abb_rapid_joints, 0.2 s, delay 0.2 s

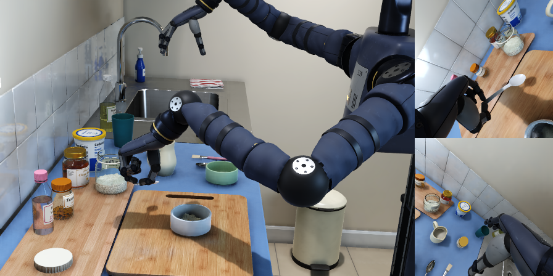R joints 98 55 -69 101 -106 90 -137, 572 -272 347, 0 0 -100, 100 0 0, 96, tips 15 -12 123, 21 106 124, 4 106 125, -13 107 122, -28 104 102. L joints 57 39 -53 95 42 -75 19, 636 214 118, 7 19 -98, -94 35 0, 0, tips 18 -36 107, 19 -55 108, 6 -45 63, -10 -43 56, -22 -41 51. Torso joints 779. Camera 464 1386 631, 1 -95 -32, -100 -3 4
T_ROB_R: MoveAbsJ [98.1,55.1,-69.4,101.1,-106.5,89.6,-136.8], vmax, fine, tool0;
T_ROB_R: g_MoveTo 96.0;
T_ROB_R: Set_thumb [14.9,-12.0,123.1];
T_ROB_R: Set_index [21.1,105.6,124.2];
T_ROB_R: Set_middle [3.9,106.3,125.3];
T_ROB_R: Set_ring [-12.6,106.7,121.6];
T_ROB_R: Set_little [-28.2,104.3,102.2];
T_ROB_L: MoveAbsJ [57.4,39.4,-52.7,94.6,42.4,-75.1,18.9], vmax, fine, tool0;
T_ROB_L: g_MoveTo 0.0;
T_ROB_L: Set_thumb [18.2,-35.6,106.7];
T_ROB_L: Set_index [19.3,-54.8,107.8];
T_ROB_L: Set_middle [6.4,-45.2,63.3];
T_ROB_L: Set_ring [-10.1,-43.0,56.5];
T_ROB_L: Set_little [-21.9,-41.2,51.3];
Set_torso [779.1];

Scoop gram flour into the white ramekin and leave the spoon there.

T_ROB_L: MoveAbsJ [69.3,27.7,-59.6,86.7,34.2,-81.2,10.6], vmax, fine, tool0;
T_ROB_L: g_MoveTo 0.4;
T_ROB_L: Set_thumb [18.2,-40.6,104.5];
T_ROB_L: Set_index [20.0,-50.0,104.9];
T_ROB_L: Set_middle [6.4,-45.3,63.3];
T_ROB_L: Set_ring [-10.0,-43.2,56.3];
T_ROB_L: Set_little [-21.6,-41.2,51.2];
